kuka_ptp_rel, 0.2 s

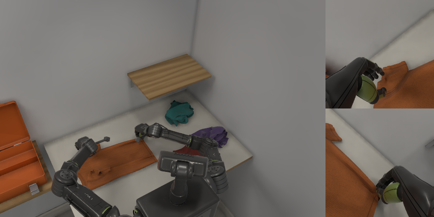R joints 57 35 -61 90 31 -63 45, 623 -161 38, 17 1 -99, 98 11 17, 0, tips 15 48 121, 18 59 126, 4 54 124, -13 50 122, -28 53 109. L joints 96 26 -117 74 -123 44 -108, 672 145 60, 13 0 -99, -99 0 -13, 32, tips 13 -24 123, 25 -71 128, 1 -72 127, -13 -72 123, -29 -71 111. Torso joints 365. Base. Camera -413 395 1429, 59 -41 -70, -53 -85 5

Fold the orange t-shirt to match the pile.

R: PTP_REL {A1 -0.01, A2 0.02, A3 0.01, A4 0.07, A5 -0.02, A6 -0.03, A7 0.03}
L: PTP_REL {A1 -1.02, A2 -3.04, A3 0.69, A4 -6.78, A5 6.58, A6 -0.38, A7 -6.38}
L: GRIP(47.3)
L: SET_thumb({thumb_x 1.0, thumb_y -0.4, thumb_z 0.3})
L: SET_index({index_x -1.3, index_y -2.9, index_z -1.4})
L: SET_middle({middle_x 0.2, middle_y -4.7, middle_z -0.8})
L: SET_ring({ring_x -0.1, ring_y -2.3, ring_z -0.2})
L: SET_little({little_x -0.2, little_y -4.7, little_z -0.6})
